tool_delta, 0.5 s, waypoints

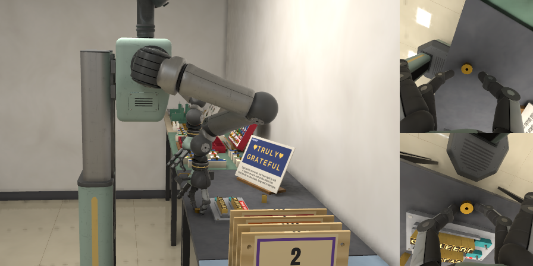R 8 592 1648, -2 100 4, -53 -4 85, 30, tips 0 -25 145, 23 102 129, 0 23 147, -23 101 130. L -28 568 2111, -5 100 -2, 90 6 44, 46, tips 0 32 145, 23 -102 129, 0 -31 147, -23 -102 130. Base. Camera 611, 0 19 98, 100 -2 0

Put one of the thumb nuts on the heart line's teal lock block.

R500501501499500500477t500508498i500499502m500488497 L500500500500500500501t500500500i500500500m500500500r500500500 B500500500
